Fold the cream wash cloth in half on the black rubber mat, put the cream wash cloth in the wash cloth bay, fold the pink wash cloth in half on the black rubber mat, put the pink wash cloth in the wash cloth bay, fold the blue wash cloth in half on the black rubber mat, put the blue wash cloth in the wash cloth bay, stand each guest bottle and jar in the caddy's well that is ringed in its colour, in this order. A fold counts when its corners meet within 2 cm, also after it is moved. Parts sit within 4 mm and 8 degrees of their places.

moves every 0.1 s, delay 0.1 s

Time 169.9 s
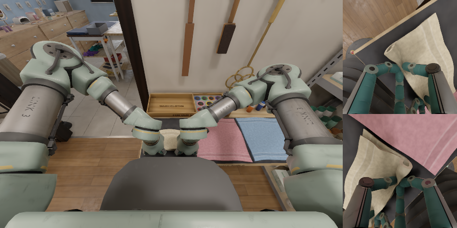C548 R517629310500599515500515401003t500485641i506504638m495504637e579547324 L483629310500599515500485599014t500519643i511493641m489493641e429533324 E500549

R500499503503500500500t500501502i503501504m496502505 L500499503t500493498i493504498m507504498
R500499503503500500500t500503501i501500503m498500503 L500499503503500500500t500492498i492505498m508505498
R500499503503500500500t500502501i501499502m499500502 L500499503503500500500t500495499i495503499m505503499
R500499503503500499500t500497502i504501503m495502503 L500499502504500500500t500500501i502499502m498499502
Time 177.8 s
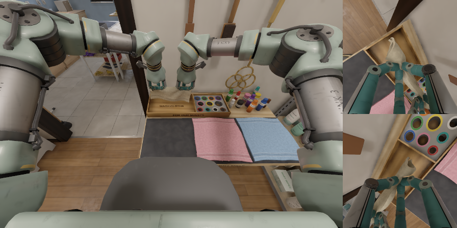C548 R518591381500594534500534406001t500489643i506506642m496505641e576524321 L484591380500594534500466594001t500512643i507496642m496496641e429516319 E500549

R502504506 L503504506
R503504507 L503505507501500500500
R503504508501500500500 L503505507
R503505508 L502505508
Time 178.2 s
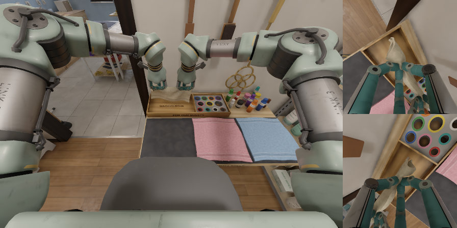C548 R519593383500594534500534406001t500489643i506506642m496505641e576526321 L485592383500594534500466594001t500512643i507496642m496496641e431518320 E500549

R503506509 L502505509
R503506509 L502506510501500500500
R503506510501500500500 L503506510
R503506511 L503507510
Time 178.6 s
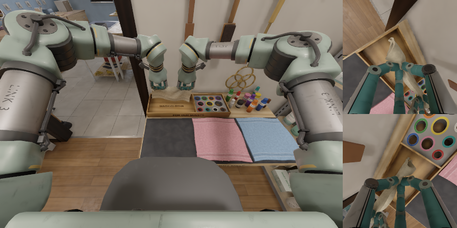C548 R520595386500594535500535406001t500489643i506506642m496505641e575528322 L485595386500594535500465594001t500512643i507496642m496496641e433520321 E500549

R503506512 L503506511501500500500
R502506512501500500500 L502506512
R502506513 L501506514502500500500
R501506514502500500500 L501506515
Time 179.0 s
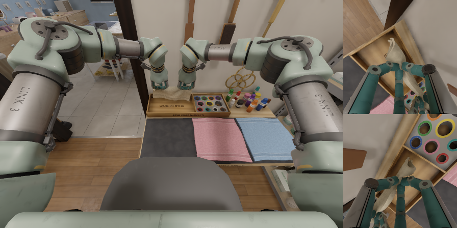C548 R521597390500593536501536407001t500489643i506506642m496505641e573531323 L486597390500593536500464593001t500512643i507496642m496496641e436523322 E500549

R500506515 L501506515502500500500
R500505515 L500506515
R500505514 L500505513
R500505511501500500500 L499505511
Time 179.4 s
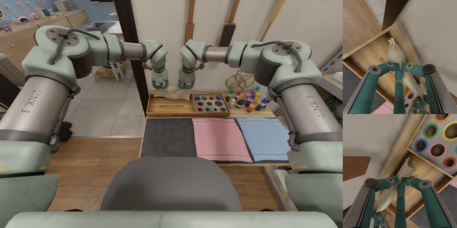C548 R521600396500593537500537407001t500489643i506506642m496505641e571533324 L486599395500593537500463593001t500512643i507496642m496496641e439527324 E500549

R499505508 L500505507501500500500t500478486
R500506505 L500506505
R500506503 L500505503
R500506500 L500505500
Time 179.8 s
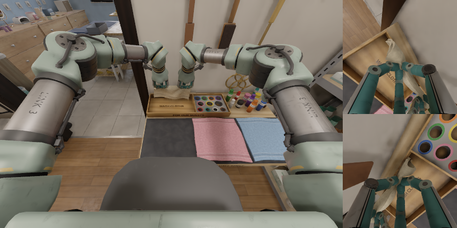C548 R521602398500593537501537407001t500489643i506506642m496505641e569536325 L486601398500593537500463593001t500512643i507496642m496496641e440529324 E500549

R500506497 L499506497
R500505493 L499506492
R500506488 L499507488
R500506484 L500507484
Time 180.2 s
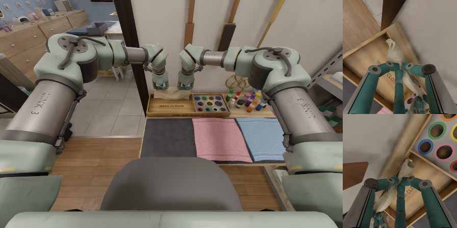C548 R521604397500593537501537407001t500489643i506506642m496505641e570537325 L486604397500593538500462593001t500512643i507496642m496496641e439530324 E500549

R500507482 L500507482
R500507481 L500507481
R500508481 L500508481e496497499
R500510481 L500509481e496498499
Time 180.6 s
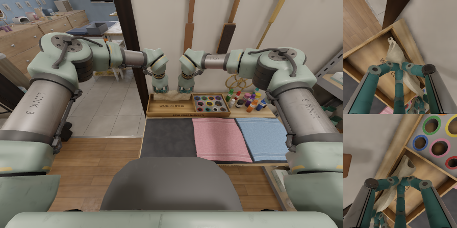C548 R521607392500593538501538407001t500489643i506506642m496505641e573537324 L486607391500593538500462593001t500512643i507496642m496496641e436529324 E500549

R501511481 L500510481e497500500
R500512481 L500511481
R500511482 L500512482
R500512483 L500512483
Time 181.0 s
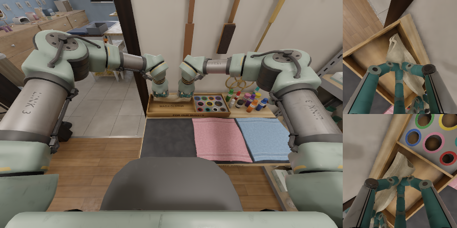C548 R521611386500593538501538407001t500489643i506506642m496505641e576538324 L487610386500593538500462593001t500512643i507496642m496496641e435528324 E500549

R500512483 L499513484
R500513484 L499513485
R500513486 L499513486
R500513488 L500513487
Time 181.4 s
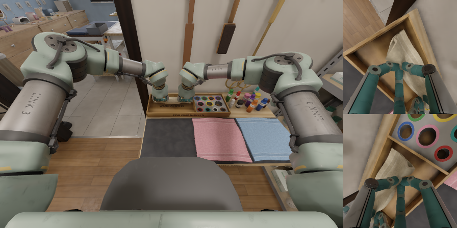C548 R521615382500593538501538407001t500489643i506506642m496505641e578540323 L486615382500593538500462593001t500512643i507496642m496496641e433529324 E500549

R500512489 L500512488
R500511490 L500512490
R500511491 L500511491
R500510492 L500510492
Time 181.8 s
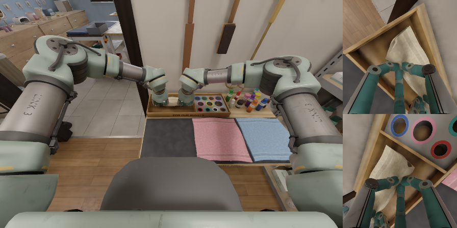C548 R521619379500593537501537407001t500489643i506506642m496505641e579542323 L486619379500593538500462593001t500512643i507496642m496496641e433531324 E500549

R500509493 L500509493
R500508494 L500508494
R500507494 L500507495
R500507495 L500507495
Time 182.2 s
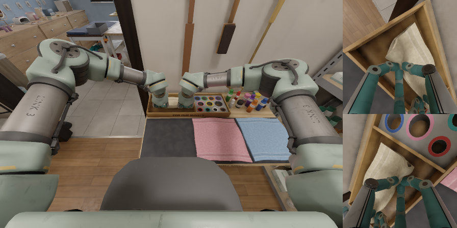C548 R521622377500593537501537407001t500489643i506506642m496505641e580544324 L486622377500593538500462593001t500512643i507496642m496496641e432533324 E500549

R500506496 L500506496
R500506496 L500506496
R500505497 L500505496
R500504497 L500504497
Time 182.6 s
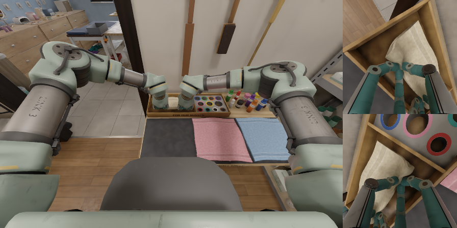C548 R521625376500593537501537407001t500489643i506506642m496505641e580545324 L486624376500593538500462593001t500512643i507496642m496496641e433534325 E500549

R500502498 L500503497
R500501498
hold
hold
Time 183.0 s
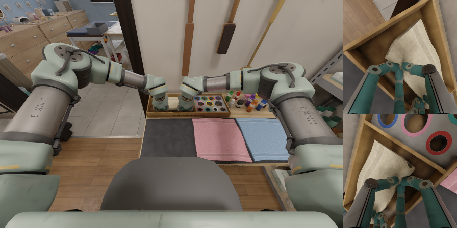C548 R521626376500593537501537407001t500489643i506506642m496505641e580546324 L486626376500593538500462593001t500512643i507496642m496496641e433535325 E500549

hold
R499499497 L500499497
R499499495 L500499496
R500499494 L499499494
R500499494 L499499494
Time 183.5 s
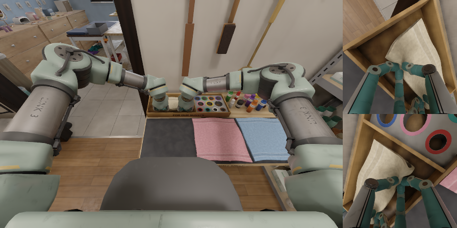C548 R521626375500593537501537407001t500489643i506506642m496505641e580546324 L487626375500593538500462593001t500512643i507496642m496496641e432535325 E500549

hold
R500499497
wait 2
R500498499t500519488i479486482m519487484 L500498499t500481488i477513481m519513483
Rt500505496i494494494m504495495 Lt500495496i492505494m504505495
Rt500488502i512505503m486505504 Lt500511502i511494503m486494504
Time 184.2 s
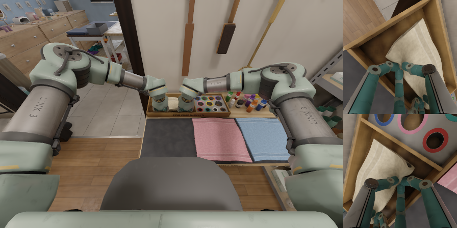C548 R521626374500593537501537407001t500489643i506506642m496505641e580546323 L486626374500593538500462593001t500512644i507496642m496496641e432535325 E500549

Rt500483503i519509504m479509505 L500498499t500516503i518490504m479490505
Rt500482503i521511505m477511506 Lt500517503i521488504m476488506
Rt500490502i513507503m486507504 Lt500510502i513492503m486492504
Rm495503501 Lt500503500i505497501m495497501
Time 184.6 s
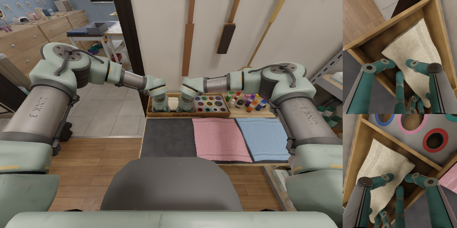C548 R521626374500593538501538407038t500472646i523513646m477513646e580546323 L486626374500593538500462593039t500528646i523487646m477487646e432535325 E500549

Rt500501500
Rt500501500m500502500 Lt500499500
R500497498i502502500m499502500 L500497498
R500494497499500500500 L500493497498500500500
R500489496497500500500t500499500i503503500m498503500 L500489496497500500500t500501500i501500500m499499500
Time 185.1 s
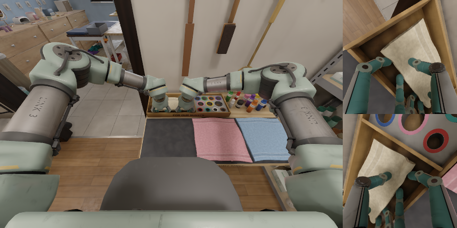C548 R521626374500593537501537407043t500471647i526514646m474514646e580545323 L487625374500593537500463593043t500529647i526485647m475485646e432534324 E500549

R500485494496500500500 L500485495496500500500
R500482493495500500500t500497500i503503500m497504500 L500482494495500500500t500503500i502499500m498499500
R500480492494500500500i501501500m498501500 L500480493494500500500m498499500
R500478492494500500500t500497500i501500500m498500500 L499478492494500500500t500503500i503498500m497499500
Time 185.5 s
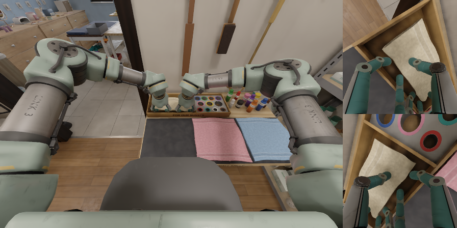C548 R521621372500595532501532405049t500469647i529517647m472518646e581542323 L487621372500595533500467595046t500531647i527485647m473484646e431531324 E500549

R500476492494500500500 L499476491494500500500
R500475492494500500500t500497500i502501500m498500500 L499475491494500500500t500503500i503498500m497498500
R500474492495501500500 L499474492495500500500
R501474493495500500500t500497500i502501500m498501500 L499475493495500500500t500503500i502499500m498498500
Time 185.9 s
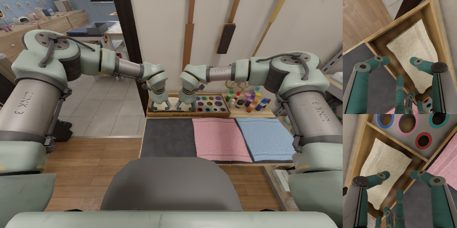C548 R521614370500597526500526403053t500466647i530517647m470517647e581537322 L486613370500596526500474596053t500534647i530483647m470483647e430527323 E500549

R501475493496500500500 L499475494496500500500
R501476494497500500500t500498500i502501500m498502500 L499476494496500500500t500502500i502499500m498499500
R501478495497500500500 L499478495
R501480496t500498500m498501500 L499480496498500500500t500502500i502499500
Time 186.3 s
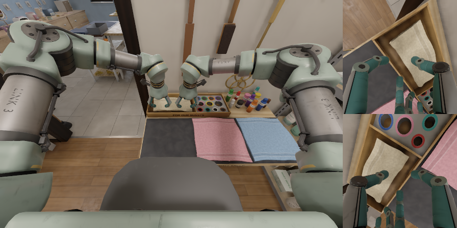C548 R521607368500597522500522403058t500463647i532518647m468519647e581532321 L486606368500597522500478597057t500537647i532482647m468481647e430522321 E500549

R501483497t500499500 L499483497t500501500
R501487498 L499487497499500500500m499500500
hold
hold
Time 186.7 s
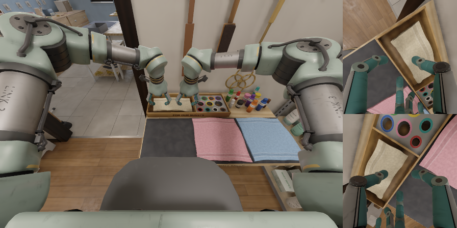C548 R522602368500598521500521402059t500462647i532519647m467519647e582530321 L486602368500598521500479598059t500538647i533481647m467481647e429520320 E500549

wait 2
R505499497499500500500t500499500i501501500 L505499498t500501500
R510499496t500498500i502501500m499501500 L511499497t500502500i501499500m499499500
R517499494 L518500495499500500500
R523500494t500498500i502501500m498501500 L523500493t500502500i502499500m498499500
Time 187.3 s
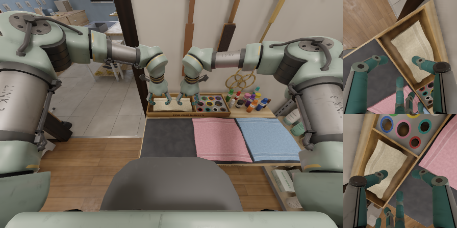C548 R523602367500598520500520402061t500461647i533519647m467519647e584530320 L487602367500598521500479598061t500539647i533481647m467481647e431520321 E500549

R526500493499500500500e518498493 L526501493
R526500493m498501500 L527500493499500500500i502499500m498499500
R523499494t500499500 L524500493t500501500
R519499494 L520499494
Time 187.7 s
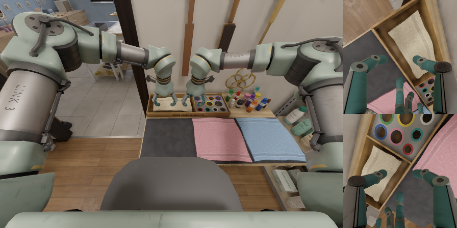C548 R531603366499598520500520402064t500460647i535520647m465520647e590529317 L495602366500598520500480598064t500540647i535480647m465480647e438520322 E500549

R512500496 L513499496
R506499497
hold
hold
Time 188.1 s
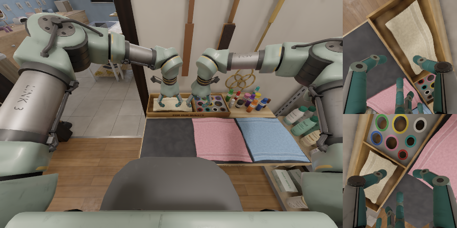C548 R535603365499598519500519402065t500459647i535520647m464520647e593529316 L500602365500598519500481598066t500541647i535480647m465480647e441521322 E500549

hold
hold
R505499495499500499500i501501500 L504499495499500500500
R510500492t500499500i502501500m499501500 L510500491t500501500i501499500m499499500
R516500487498500500500 L516500487498500500500
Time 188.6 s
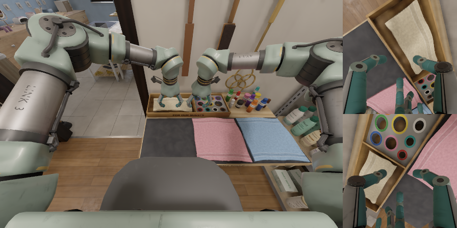C548 R536603364500598519501519402066t500459647i535521647m464520647e594529316 L501603364500598519500481598066t500541647i536479647m465480647e441521322 E500549

R521501484498500500500t500498500i502501500m498501500 L521501484498500500500t500502500i502499500m498499500
R524501481497500500500t500498500 L524502481497500500500
R527502479497500500500t500497500i502501500m498501500 L527503479497500500500t500503500i502499500m498499500e524501500
R529503478496500500500t500498500 L529504476497500500500t500502500e527502500
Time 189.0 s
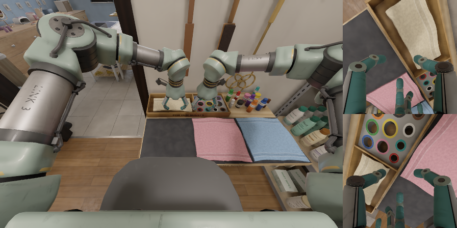C548 R543604359500599516501516401070t500457647i537521647m463521646e601529312 L508604359500599516500484599070t500543647i537479647m463479647e447521323 E500549

R530505476496500500500t500498500i502501500m498501500 L531505475497500500500t500502500i502499500m498499500
R532506474496500500500 L532506474496500500500m498499500
R532507473496500500500t500498500i502501500m498501500 L533507473496500500500t500502500i502499500m498499500
R532508472496500500500 L533508472496500499500
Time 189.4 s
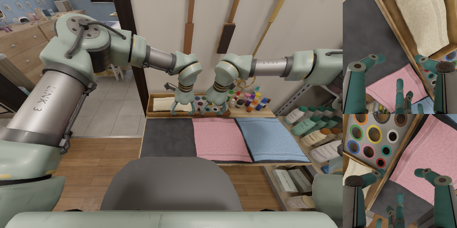C548 R553606351500599512501512401074t500455647i539522647m461522646e610530306 L518605351499599512500488599074t500545647i539478647m461478647e456522322 E500549

R532509471496500500500i502501500m498501500 L533509471496500499500t500502500i502499500m498499500
R532511469496500499500t500499500m499501500 L533511470496500499500
R532513467496500499500t500499500m499501500 L534513468496500500500
R533516465495500499500 L535516466496500500500t500501500
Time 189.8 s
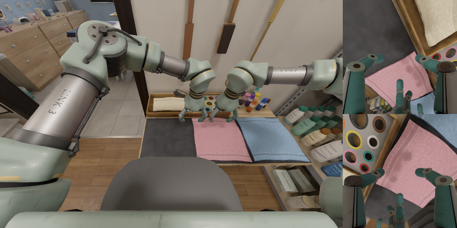C548 R563609342500600508501508400077t500454647i540523647m460523646e619532298 L529609342500600508500492600077t500547647i540477647m460477646e464525322 E500549

R533518464495500500500t500499500i501501500m499501500 L535518464495500500500t500501500i501499500m499499500
R532519464495500500500t500499500 L533519465495500500500
R529520466496501500500 L530520468496500500500
R524520471496500500500 L525520472497500500500
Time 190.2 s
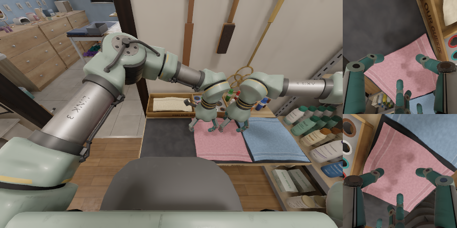C548 R574616331500600503501503400078t500453647i541524647m459524646e628536289 L539615331499600503500497600079t500547647i541476647m459476646e474530321 E500549

R519519476 L520520478497500499500
R513517484 L513518484
R507515490499500499500 L508516490
R503513494e500504501 L503513495
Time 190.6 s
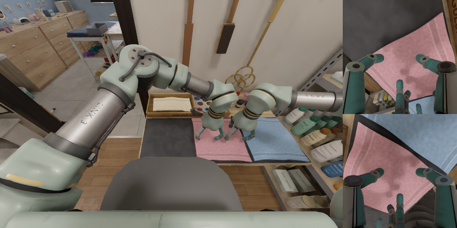C549 R577623326500600501502501400079t500453647i541524647m459524646e630541285 L543623326500600500499500600079t500547647i541476647m459476646e478537319 E500549

R500512497 L501511498
R499509499 L499509499
R499508499 L499508499
R499506499 L499506499
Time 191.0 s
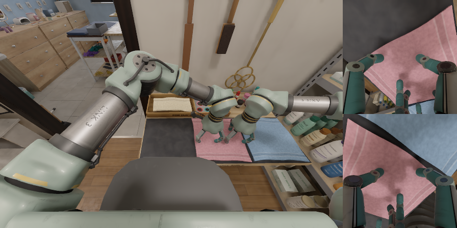C548 R579626325500600500500500400079t500453647i541524647m459524646e631541285 L545625325500600500500500600079t500547647i541476647m459476646e481538320 E500549

R499505499 L499505499
R499503499
hold
L499500499
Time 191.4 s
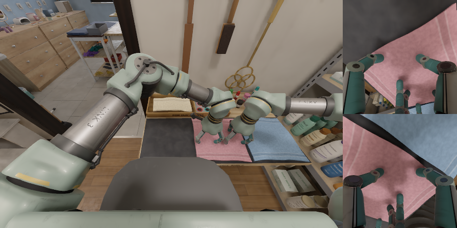C548 R579628325500600500500500400079t500453647i541524646m459524646e631542286 L545627325500600500500500600079t500547647i541476647m459476646e481539320 E500549

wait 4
R499498499 L498499499
hold
R498498499
hold
hold
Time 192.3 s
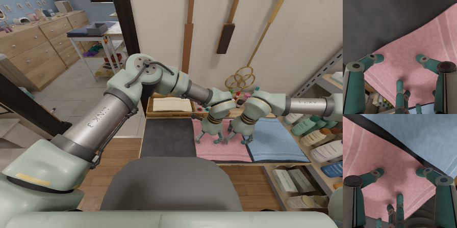C548 R579627325500600500500500400079t500453647i541524647m459524646e631542286 L545627325500600500500500600079t500547647i541476647m459476646e481539320 E500549

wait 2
R499500500 L499500499
R499502500 L499502499
R500504500 L499504499
R500504500 L499504499
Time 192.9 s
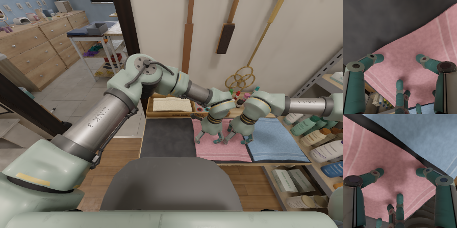C548 R579628325500600500500500400079t500453647i541524646m459524646e631542286 L545628325500600500500500600079t500547647i541476647m459476646e481540320 E500549

hold
Rt500501500i499499500m501499500 Lt500499500i499501500m501501500
R500501499t500505499i493495499m507496499 Lt500495499i493504499m507504499
R500501498t500512499i486491498m514491498 L499500498t500488498i486509497m514508497
